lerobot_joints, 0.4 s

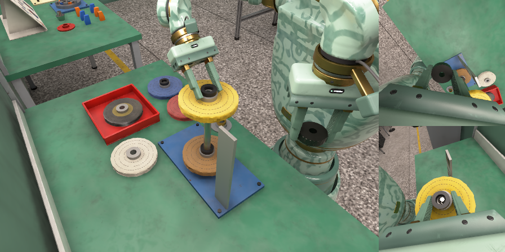R joints 98 43 -85 117 -83 61 -48, 415 -18 288, -9 73 -68, 99 13 1, 45. L joints 155 55 -122 131 155 -102 155, 342 234 346, -1 0 -100, 85 -52 -1, 45. Torso joints 292. Base. Camera 642 450 675, -25 -67 -70, -92 38 -4
{"right_j1.pos": 97.6, "right_j2.pos": 43.4, "right_j3.pos": -84.5, "right_j4.pos": 116.7, "right_j5.pos": -83.2, "right_j6.pos": 61.1, "right_j7.pos": -48.1, "right_grip.pos": 41, "left_j1.pos": 155.4, "left_j2.pos": 55.5, "left_j3.pos": -122.3, "left_j4.pos": 131.0, "left_j5.pos": 155.2, "left_j6.pos": -102.3, "left_j7.pos": 155.3, "left_grip.pos": 41, "t1.pos": 292.4, "forward.pos": 0.0, "left.pos": 0.0, "turn_left.pos": 0.0}

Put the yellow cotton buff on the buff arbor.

{"right_j1.pos": 88.8, "right_j2.pos": 43.2, "right_j3.pos": -89.7, "right_j4.pos": 115.6, "right_j5.pos": -88.5, "right_j6.pos": 53.2, "right_j7.pos": -50.3, "right_grip.pos": 32, "left_j1.pos": 155.7, "left_j2.pos": 55.5, "left_j3.pos": -122.2, "left_j4.pos": 130.9, "left_j5.pos": 155.7, "left_j6.pos": -102.6, "left_j7.pos": 155.4, "left_grip.pos": 32, "t1.pos": 291.5, "forward.pos": 0.0, "left.pos": 0.1, "turn_left.pos": 0.0}
